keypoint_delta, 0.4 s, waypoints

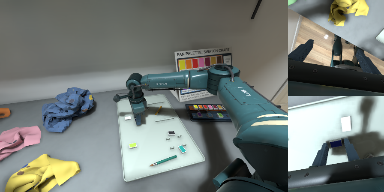R -34 455 430, 1 100 0, -29 1 96, 41. L -309 197 28, 0 100 0, 87 0 50, 110. Base. Head -30 36. Camera 480, 0 59 81, 100 0 0

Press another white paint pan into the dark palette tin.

R500508500493501521506501479 L500500500 B500500500
